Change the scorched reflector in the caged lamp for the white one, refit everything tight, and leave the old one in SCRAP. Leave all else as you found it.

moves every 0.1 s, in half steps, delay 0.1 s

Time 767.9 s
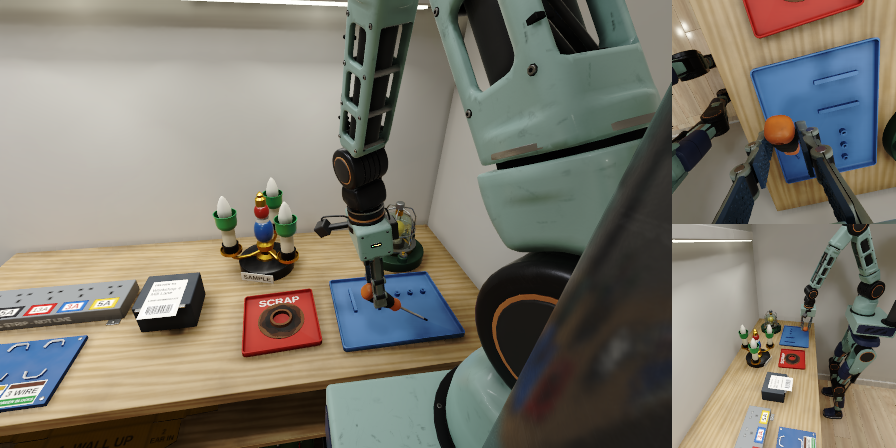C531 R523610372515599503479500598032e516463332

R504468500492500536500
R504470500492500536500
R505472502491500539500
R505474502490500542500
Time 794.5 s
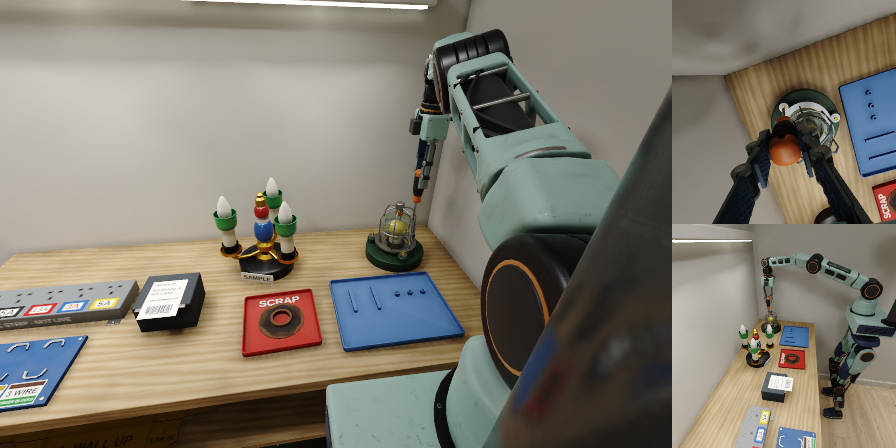C531 R561585462500600501534501406031e547510374

R499500503499382498500
R499500503499384498500
R499500503499382498500
R499498503499382498500
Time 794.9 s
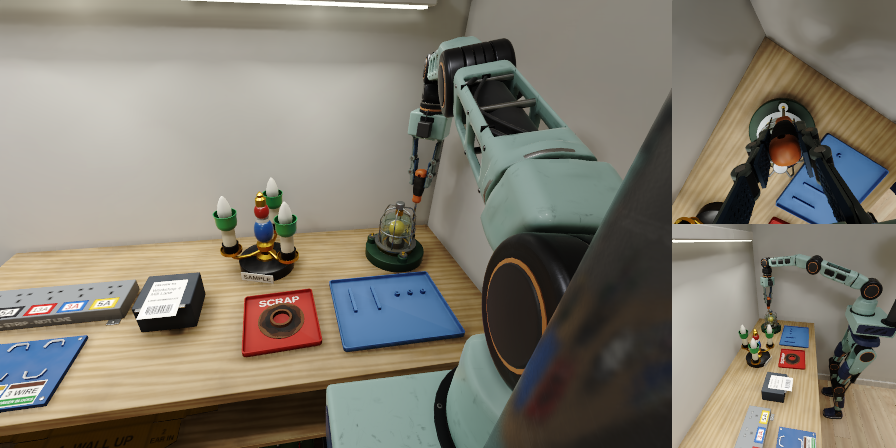C531 R560586462500600501595500467031e549512374

R498500501499384498500
R498500501500382500500
R497500499500382500500
R497500499501380497500
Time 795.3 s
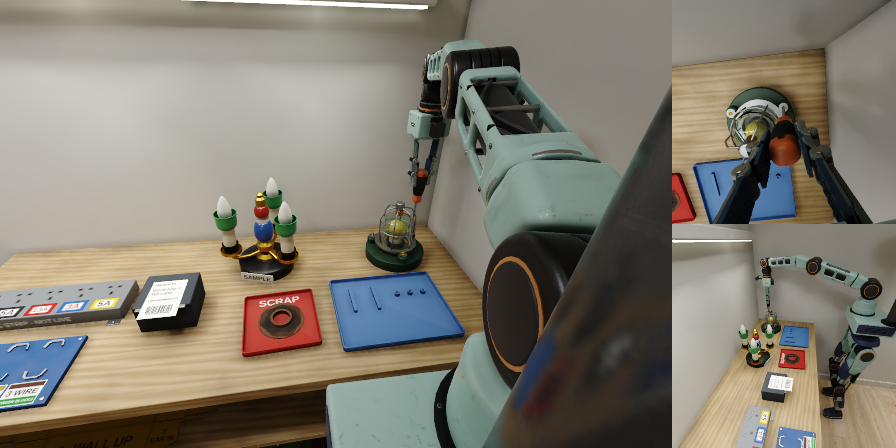C531 R560585462500600501585500553031e551513374

R497500499501382497500
R497498499501382497500
R499498498499384498500e497496499
R497498497499382498500
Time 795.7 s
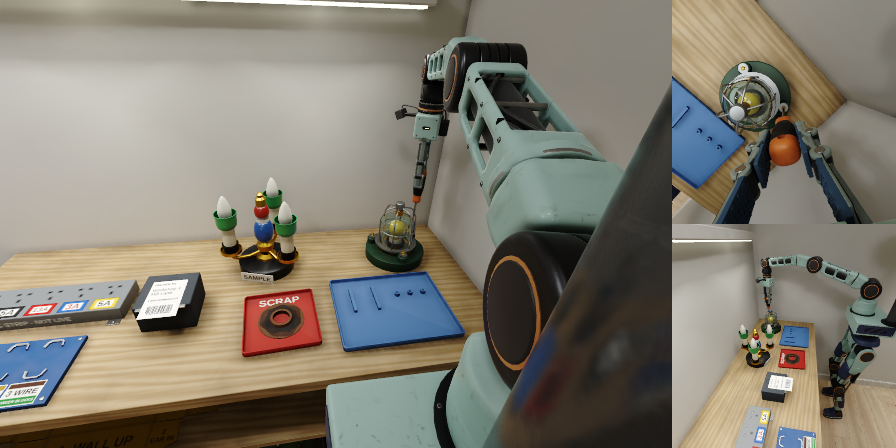C531 R560586462500600502523499597031e551511374

R497502497499390498500
R500510500499432498500
R500520500500484500500
R500516500501546502500
